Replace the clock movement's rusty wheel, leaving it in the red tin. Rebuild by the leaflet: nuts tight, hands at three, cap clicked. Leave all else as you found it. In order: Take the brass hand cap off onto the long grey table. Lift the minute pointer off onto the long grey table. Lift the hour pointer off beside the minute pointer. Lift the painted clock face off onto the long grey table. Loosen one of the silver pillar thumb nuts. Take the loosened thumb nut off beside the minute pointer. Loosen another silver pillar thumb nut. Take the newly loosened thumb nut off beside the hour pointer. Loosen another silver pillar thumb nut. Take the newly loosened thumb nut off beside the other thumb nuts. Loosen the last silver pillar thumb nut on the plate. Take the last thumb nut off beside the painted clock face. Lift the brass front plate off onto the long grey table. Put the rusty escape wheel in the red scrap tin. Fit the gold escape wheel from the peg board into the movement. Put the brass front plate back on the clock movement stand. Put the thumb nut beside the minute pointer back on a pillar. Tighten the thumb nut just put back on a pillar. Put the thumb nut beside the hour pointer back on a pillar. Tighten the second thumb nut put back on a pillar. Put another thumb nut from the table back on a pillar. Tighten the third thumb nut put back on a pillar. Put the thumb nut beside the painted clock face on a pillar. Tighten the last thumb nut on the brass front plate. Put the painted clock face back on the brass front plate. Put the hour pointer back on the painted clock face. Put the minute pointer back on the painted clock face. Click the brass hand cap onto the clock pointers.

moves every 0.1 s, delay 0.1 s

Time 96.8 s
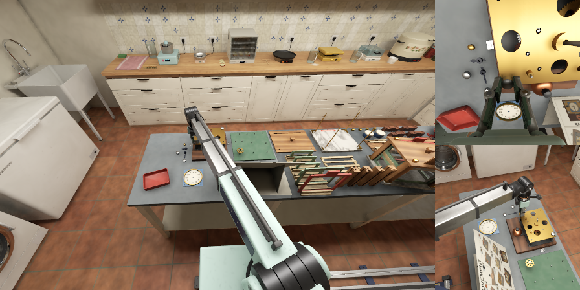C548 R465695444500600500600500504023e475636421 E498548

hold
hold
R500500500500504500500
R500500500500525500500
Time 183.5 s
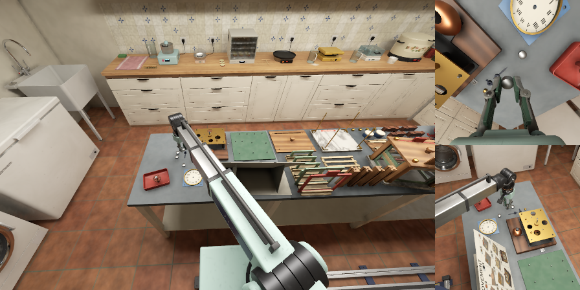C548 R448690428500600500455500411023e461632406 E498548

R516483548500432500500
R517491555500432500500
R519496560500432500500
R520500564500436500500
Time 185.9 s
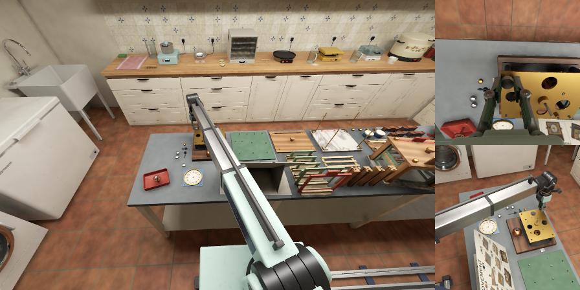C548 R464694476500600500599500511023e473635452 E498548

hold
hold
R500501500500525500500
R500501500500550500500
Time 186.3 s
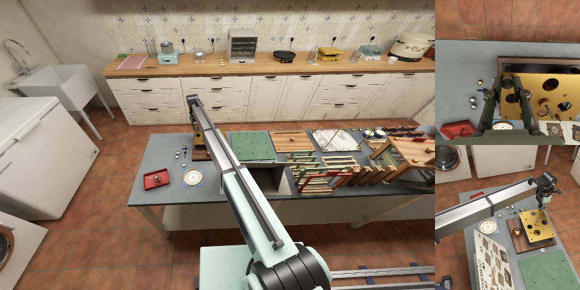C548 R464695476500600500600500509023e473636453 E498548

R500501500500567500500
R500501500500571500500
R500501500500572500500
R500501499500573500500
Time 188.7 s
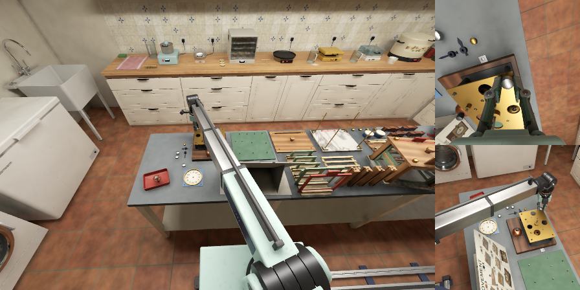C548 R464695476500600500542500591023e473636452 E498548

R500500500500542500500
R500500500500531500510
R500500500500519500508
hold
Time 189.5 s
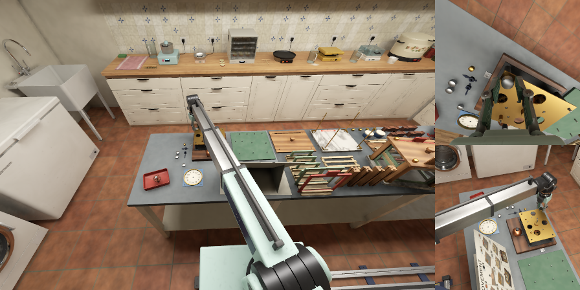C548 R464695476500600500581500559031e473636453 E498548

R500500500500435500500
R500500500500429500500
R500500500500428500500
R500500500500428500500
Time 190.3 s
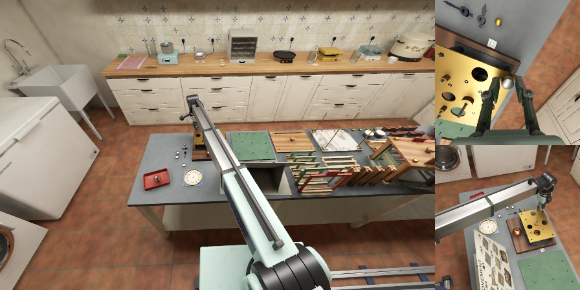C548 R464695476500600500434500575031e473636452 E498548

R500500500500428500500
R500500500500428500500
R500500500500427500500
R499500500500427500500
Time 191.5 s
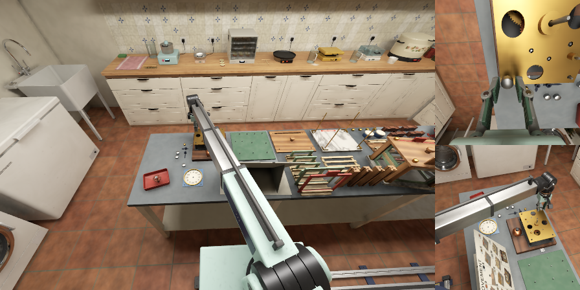C548 R464695476500600500515500401031e472636453 E498548

R500500500500458500500
R500500500500469500469
R500500500500481500500
hold
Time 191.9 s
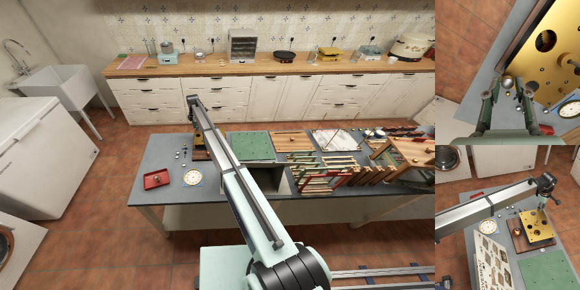C548 R464695476500600500565500424031e472636453 E498548

hold
hold
hold
R500500500500525500500
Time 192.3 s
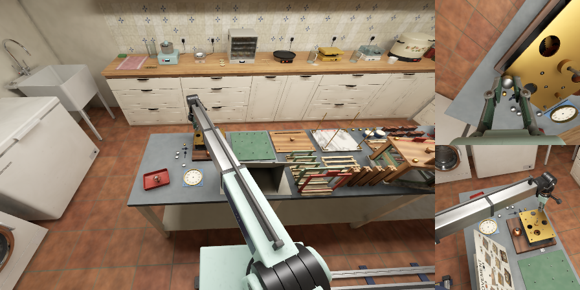C548 R464695476500600500571500430023e472636453 E498548

R500500500500550500500
R500500500500567500500
R500500500500571500500
R500500500500572500500
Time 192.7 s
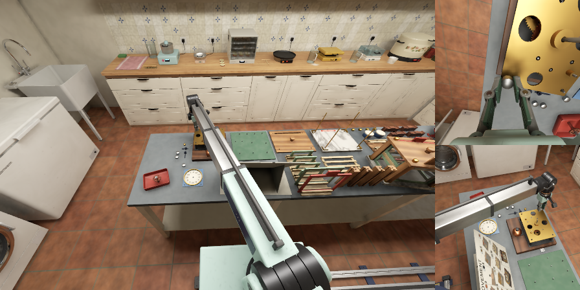C548 R464695476500600500510500400023e473636453 E498548

R500500500500573500500
R500500499500573500500
R500500499500573500500
R500500499500572500500
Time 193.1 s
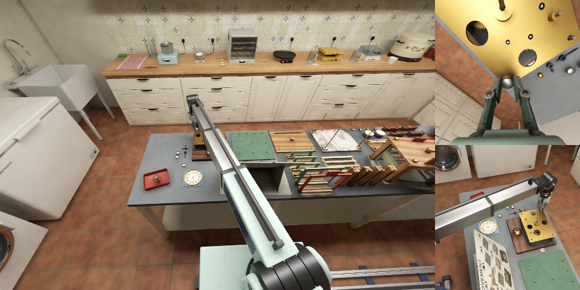C548 R464695476500600500428500430023e473636453 E498548

R500500499500572500500
R500500499500573500500
R500500499500573500500
R500500499500573500500
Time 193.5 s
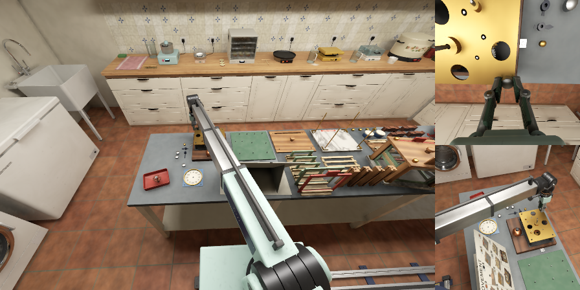C548 R464695476500600500401500512023e473636453 E498548

R500500499500572500500
R500500499500572500500
R499500499500573500500
R499500499500573500500
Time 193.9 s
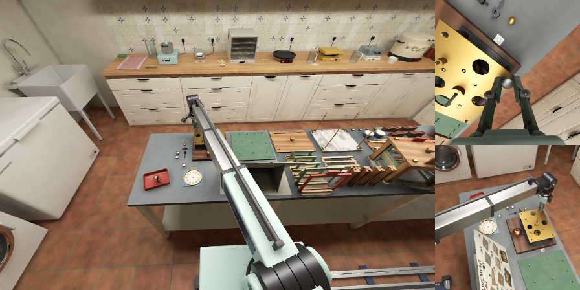C548 R464695476500600500438500578023e473637452 E498548

R499500499500573500500
R499500499500572500500
R499500499500571500500
R499500500500563500500
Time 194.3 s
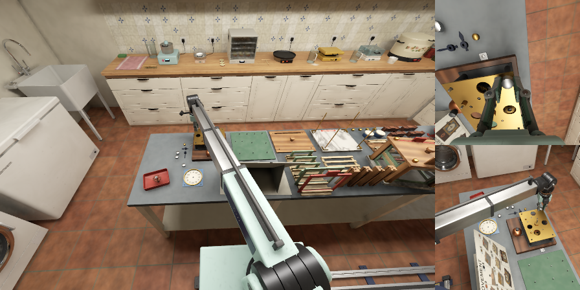C548 R464695476500600500532500595023e473637452 E498548

R499500500500554500500
R499500500500542500500
R499500500500531500510
R499500500500519500508
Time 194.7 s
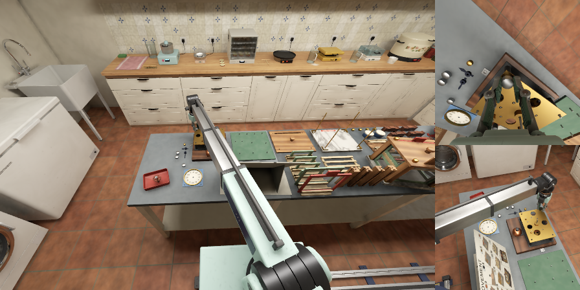C548 R464695476500600500576500565023e473637452 E498548

hold
hold
R501500500500496500500
R501500500500475500500
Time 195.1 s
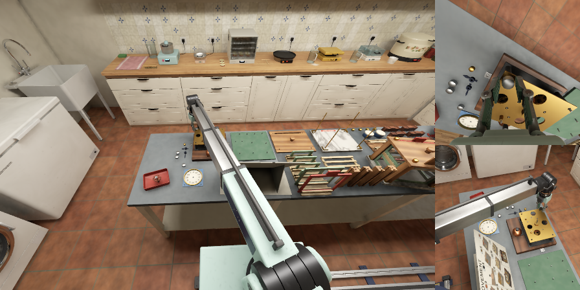C548 R464695476500600500583500556031e472637452 E498548

R500500500500451500500
R500500500500435500500
R500500500500429500500
R500500500500428500500
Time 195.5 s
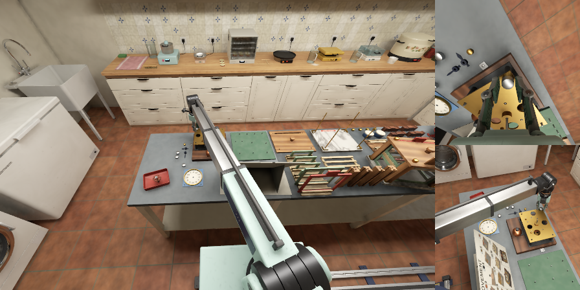C548 R464695476500600500528500596031e473637452 E498548

R500500500500428500500
R500500500499428500500
R500500500499427500500
R500500500500427500500
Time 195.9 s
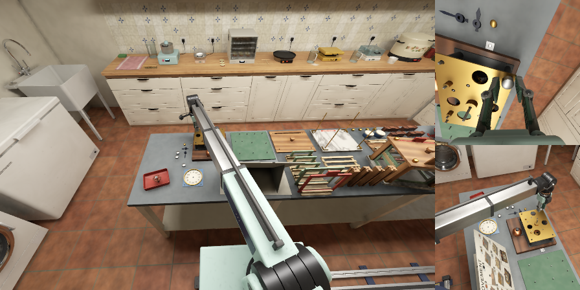C548 R464695476500600500443500582031e472637453 E498548

R500500500500427500500
R500500500500427500500
R500500500500428500500
R500500500500428500500
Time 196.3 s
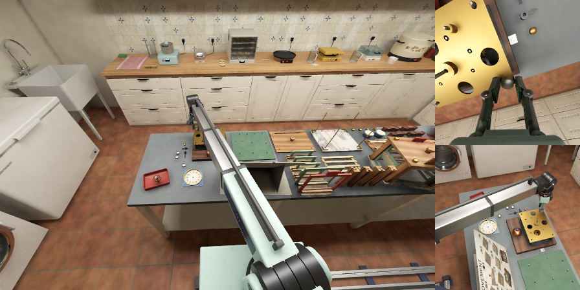C548 R464695476500600500400500506031e473637452 E498548

R500500500500428500500
R500500500500427500500
R500500500500427500500
R500500500500427500500
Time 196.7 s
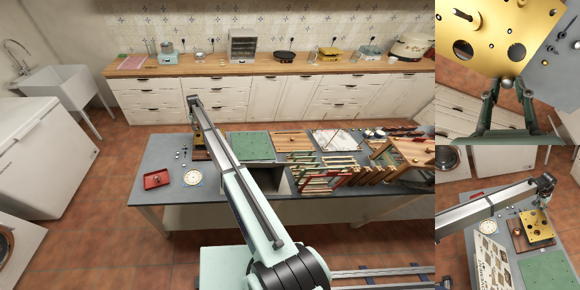C548 R464695476500600500425500434031e473637452 E498548

R500500500500427500500
R500500500500428500500
R500500500500429500500
R500500500500437500500
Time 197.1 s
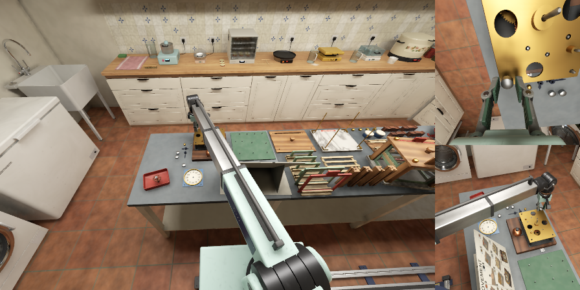C548 R464695476500600500515500401031e473637452 E498548

R500500500500447500500
R500500500500459500500
R500500500500469500469
R500500500500481500500
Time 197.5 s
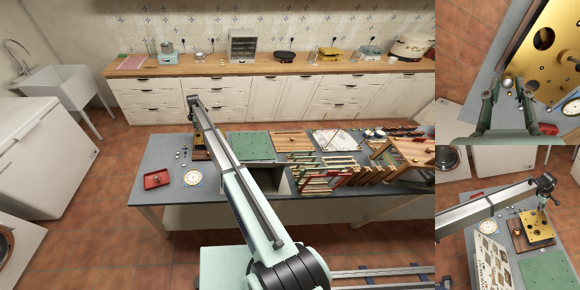C548 R464695476500600500565500424031e473637453 E498548

R500500500500491500500
hold
hold
hold
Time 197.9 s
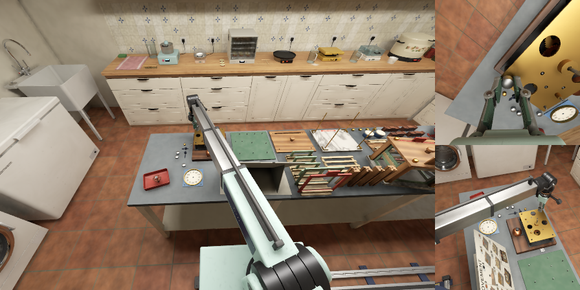C548 R464695476500600500571500430023e473637453 E498548

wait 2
R500500500500525500500
R500500500500550500500
R500500500500567500500
R500500500500571500500
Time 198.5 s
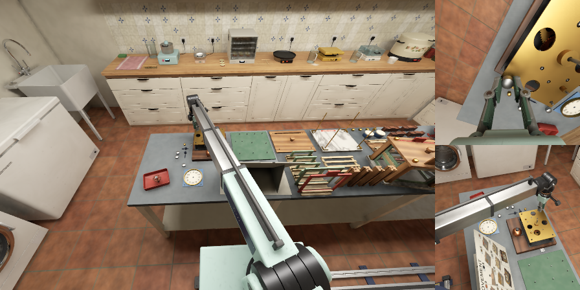C548 R464695476500600500541500409023e473637453 E498548

R500500500500572500500
R500500500500572500500
R500500499500573500500
R500500499500573500500
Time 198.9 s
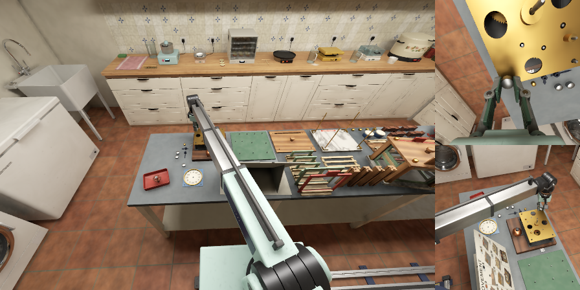C548 R464695476500600500456500410023e473637453 E498548

R500500499500573500500
R500500499500572500500
R500500499500572500500
R500500499500573500500
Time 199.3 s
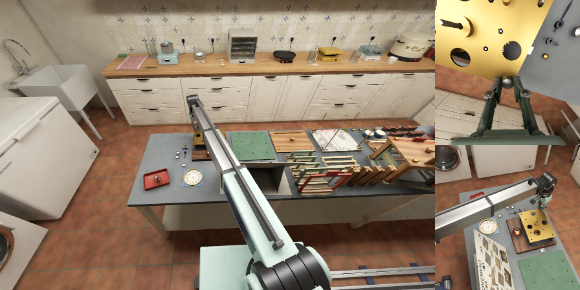C548 R464695476500600500402500478023e473637452 E498548

R500500499500573500500
R500500499500573500500
R500500499500573500500
R500500499500573500500
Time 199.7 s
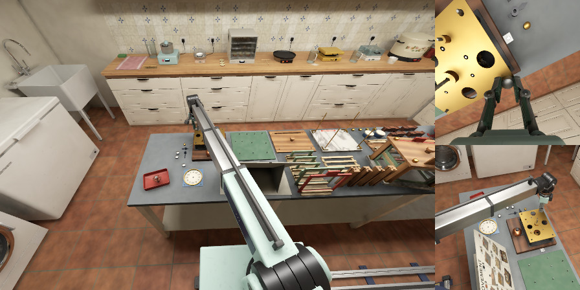C548 R464695476500600500422500563023e473637452 E498548

R499500499500572500500
R499500499500572500500
R499500499500572500500
R499500499500571500500
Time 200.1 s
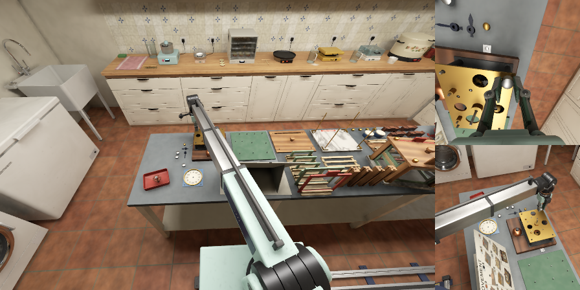C548 R464695476500600500500500600023e473637453 E498548

R499500500500564500500
R499500500500554500500
R499500500500542500500
R499500500500531500510
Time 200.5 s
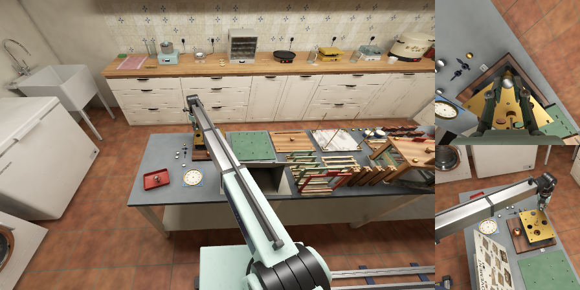C548 R464695476500600500568500573023e473637453 E498548

R499500500500519500508
hold
hold
R501500500500496500500
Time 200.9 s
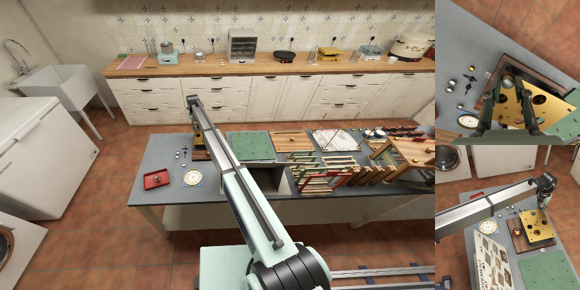C548 R464695476500600500583500556031e472637453 E498548

R501500500500475500500
R500500500500451500500
R500500500500435500500
R500500500500429500500
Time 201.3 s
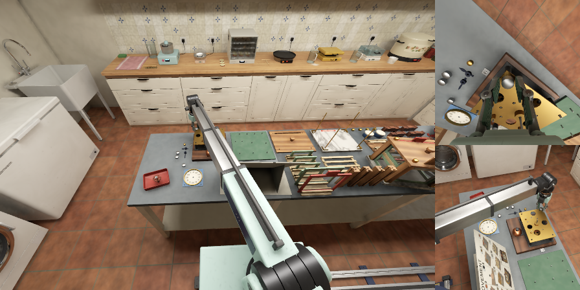C548 R464695476500600500565500576031e473637453 E498548

R500500500500428500500
R500500500500428501500
R500500500500428500500
R500500500500427500500
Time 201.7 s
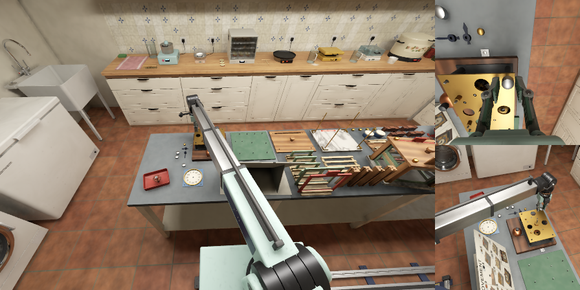C548 R464695476500600500473500596031e473637452 E498548

R500500500500427500500
R500500500500427500500
R500500500500428500500
R500500500500428500500
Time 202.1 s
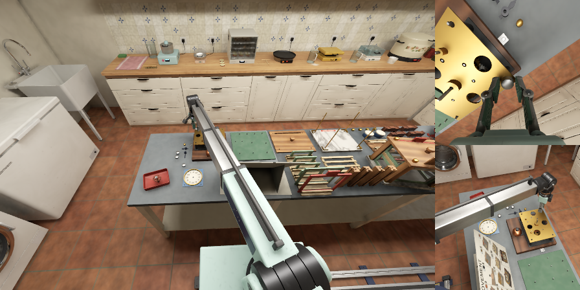C548 R464695476500600500413500549031e473637452 E498548

R500500500500427500500
R500500500500427500500
R500500500500427500500
R500500500500428500500
